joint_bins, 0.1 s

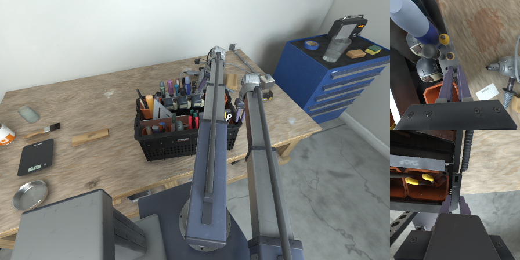R joints -64 206 234 0 -90 -16, 415 588 240, 0 0 -100, 99 -17 0, 21. L joints 64 176 177 -21 -91 -88, 302 883 255, -33 14 -93, 40 92 0, 9. Torso joints 610. Camera -15 75 934, 21 59 -78, 94 -33 0

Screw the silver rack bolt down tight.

128 128 128 128 128 128 57 128 125 125 129 136 108 23 128
